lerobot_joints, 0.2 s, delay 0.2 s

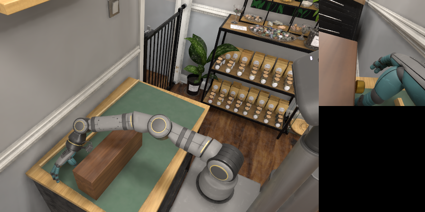R joints 10 81 58 40 -14 58 -44, 606 227 69, -29 24 -93, 54 84 5, 67, tips 11 0 105, 18 80 106, 3 80 105. Torso joints 482. Base. Camera 101 537 939, 29 -68 -68, -89 -44 7
{"j1.pos": 9.6, "j2.pos": 81.2, "j3.pos": 57.6, "j4.pos": 40.3, "j5.pos": -14.1, "j6.pos": 58.3, "j7.pos": -44.1, "grip.pos": 84, "thumb_x.pos": 11.1, "thumb_y.pos": -0.2, "thumb_z.pos": 104.5, "index_x.pos": 17.6, "index_y.pos": 79.6, "index_z.pos": 105.5, "middle_x.pos": 3.0, "middle_y.pos": 80.2, "middle_z.pos": 105.4, "t1.pos": 482.0, "forward.pos": 0.0, "left.pos": 0.0, "turn_left.pos": 0.0}

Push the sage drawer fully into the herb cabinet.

{"j1.pos": 9.6, "j2.pos": 80.6, "j3.pos": 57.3, "j4.pos": 39.8, "j5.pos": -14.4, "j6.pos": 57.0, "j7.pos": -43.7, "grip.pos": 87, "thumb_x.pos": 16.3, "thumb_y.pos": -3.2, "thumb_z.pos": 104.6, "index_x.pos": 17.6, "index_y.pos": 79.7, "index_z.pos": 105.5, "middle_x.pos": 3.0, "middle_y.pos": 80.0, "middle_z.pos": 105.4, "t1.pos": 482.0, "forward.pos": -0.1, "left.pos": 0.1, "turn_left.pos": 0.0}
